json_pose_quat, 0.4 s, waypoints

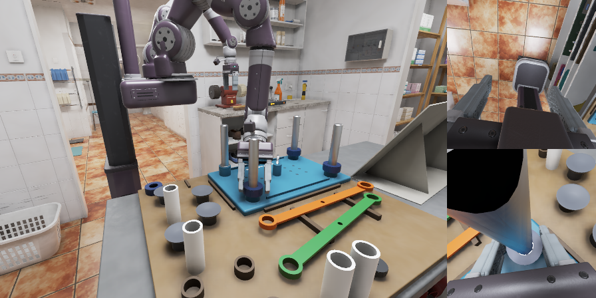R 164 -480 920, -39 -58 -72, -84 54 1, 57. L 437 179 1137, 0 0 -100, 0 -100 0, 94. Base. Camera -108 -884 1192, 40 86 -32, 90 -43 -2
{"right": {"position": [0.164, -0.480, 0.920], "rotation": [0.332, 0.444, -0.813, 0.175], "gripper": 0.057}, "left": {"position": [0.437, 0.179, 1.137], "rotation": [0.001, -1.000, 0.000, 0.000], "gripper": 0.094}, "base": [0.000, 0.000, 0.000]}

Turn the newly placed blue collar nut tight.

{"right": {"position": [0.169, -0.459, 0.920], "rotation": [0.332, 0.442, -0.814, 0.176], "gripper": 0.056}, "left": {"position": [0.439, 0.180, 1.136], "rotation": [0.000, -1.000, 0.000, 0.000]}, "base": [0.000, 0.000, 0.001]}
